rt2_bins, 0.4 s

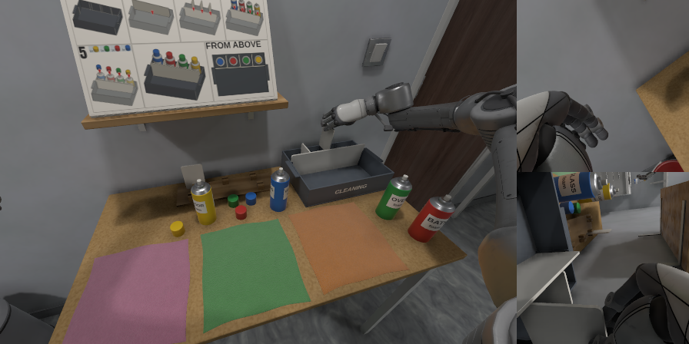R 783 -472 187, 72 15 -67, -12 99 9, 0, tips 17 41 133, 25 56 135, 6 56 135, -11 51 131. L 489 397 249, -3 14 -99, -99 -15 1, 69, tips 12 -8 134, 25 -93 135, 6 -93 135, -11 -94 131. Base. Head -15 38. Camera 138 -23 545, 76 -20 -62, -26 -97 0

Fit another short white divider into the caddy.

0 128 127 121 128 128 128 254 128 128 128 128 128 128 128 128 128 128 128 128 128 128 128 128 128 128 85 128 128 128 128 128 128 128 128 128 128 128 128 128 128 128 128 128
